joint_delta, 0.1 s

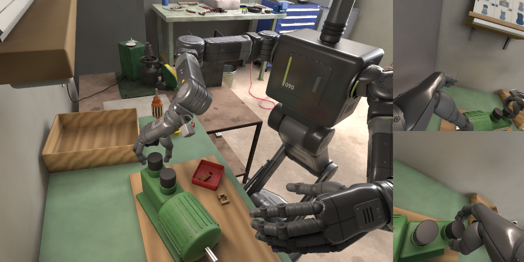R joints 92 16 -92 77 54 -91 93, 602 -88 180, 0 0 -100, 84 -55 0, 48, tips 15 15 124, 24 78 126, 6 78 126, -10 40 63, -22 40 55. L joints 47 29 8 96 65 -84 33, 566 267 350, 20 -79 -58, -97 -11 -20, 96, tips 15 12 123, 21 -106 124, 4 -106 125, -13 -107 122, -28 -104 102. Torso joints 319. Base. Camera 832 371 670, -51 -62 -60, -80 60 6

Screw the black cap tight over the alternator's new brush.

R496591509576529681238499t500500500i500500499m500500500r500500502l500500501 L501500500499500500500500 B500500500
